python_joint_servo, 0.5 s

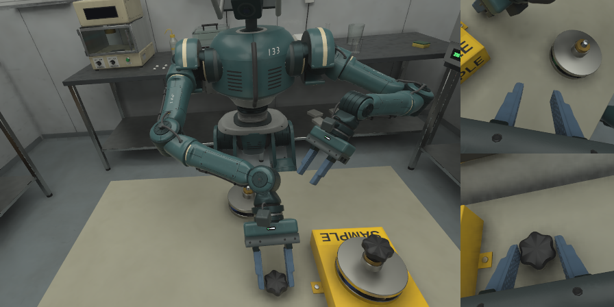R joints 70 8 -81 67 -152 64 66, 665 -2 27, 72 3 -70, 5 -100 0, 49. L joints 52 56 -53 125 -104 65 0, 426 115 102, 30 -56 -77, -88 -48 1, 39. Torso joints 373. Base. Camera 952 -55 552, -82 -5 -57, 0 100 -8
right.servo_j([1.216, 0.143, -1.422, 1.173, -2.649, 1.112, 1.154])
right.gripper.move(0.049)
left.servo_j([0.904, 0.975, -0.926, 2.188, -1.816, 1.138, -0.004])
left.gripper.move(0.039)
torso.move(0.373)
base.move(0.000, 0.000, 0.000)

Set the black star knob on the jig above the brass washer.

right.servo_j([1.228, 0.159, -1.415, 1.216, -2.640, 1.143, 1.156])
right.gripper.move(0.032)
left.servo_j([0.904, 0.975, -0.926, 2.189, -1.817, 1.138, -0.004])
